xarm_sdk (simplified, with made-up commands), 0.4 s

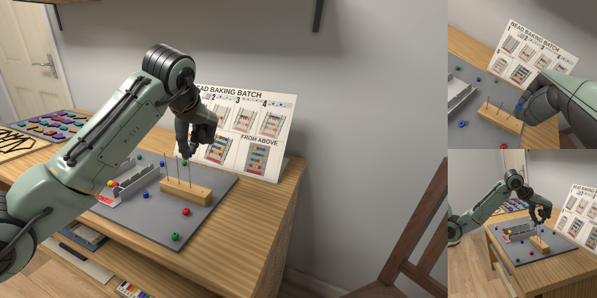R 587 -181 927, 3 17 -98, 99 -17 0, 2, tips 20 40 148, 21 71 150, 8 53 82, -13 49 73. Base. Camera 90 -430 1208, 85 27 -45, 30 -95 1
arm.set_servo_cartesian([587.2, -181.2, 927.2, 179.7, -10.0, 80.4])
arm.set_gripper_position(17)
arm.move_thumb(19.8, 40.3, 148.4)
arm.move_index(21.3, 70.8, 150.3)
arm.move_middle(8.5, 52.7, 81.5)
arm.move_ring(-13.4, 49.5, 72.6)
base.move(0.0, 0.0, 0.0)

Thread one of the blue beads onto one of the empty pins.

arm.set_servo_cartesian([587.9, -178.8, 916.5, 179.7, -10.1, 80.4])
arm.set_gripper_position(0)
arm.move_thumb(20.9, 45.0, 147.3)
arm.move_index(21.9, 66.0, 149.1)
arm.move_middle(8.5, 52.7, 81.2)
arm.move_ring(-13.4, 49.9, 72.1)
base.move(-0.1, 0.0, 0.0)
